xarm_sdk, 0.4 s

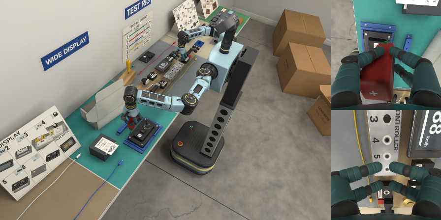R 412 -157 102, 0 0 -100, 100 0 0, 9, tips 19 -13 109, 19 12 109, -19 13 109, -19 -12 109. L 305 667 210, 0 -3 -100, 100 10 -1, 7, tips 19 13 127, 19 -10 128, -19 -30 131, -19 22 129. Base. Camera -196 1391 1299, 26 -62 -74, -86 -49 11
right.set_servo_cartesian([412.1, -156.8, 102.5, 179.7, 0.1, 89.9])
right.set_gripper_position(65)
right.move_thumb(18.6, -12.5, 109.0)
right.move_index(18.6, 12.3, 108.9)
right.move_middle(-18.6, 12.6, 108.7)
right.move_ring(-18.6, -12.1, 109.3)
left.set_servo_cartesian([305.4, 667.0, 209.7, -179.7, 1.6, 95.5])
left.set_gripper_position(50)
left.move_thumb(19.2, 12.9, 127.4)
left.move_index(18.6, -9.8, 128.1)
left.move_middle(-18.6, -30.3, 130.8)
left.move_ring(-18.6, 21.7, 128.7)
base.move(0.0, 0.0, 0.0)

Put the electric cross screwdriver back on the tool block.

right.set_servo_cartesian([412.1, -157.0, 102.4, 179.8, 0.1, 89.9])
right.move_thumb(18.6, -12.6, 109.1)
right.move_index(18.6, 12.4, 109.0)
right.move_middle(-18.6, 12.7, 108.6)
right.move_ring(-18.6, -12.3, 109.5)
left.set_servo_cartesian([304.3, 667.3, 225.4, -179.6, 1.7, 95.5])
left.set_gripper_position(0)
left.move_thumb(18.3, 1.8, 122.4)
left.move_index(19.6, -0.2, 124.6)
left.move_middle(-17.6, 14.3, 108.6)
left.move_ring(-17.6, -18.4, 102.1)
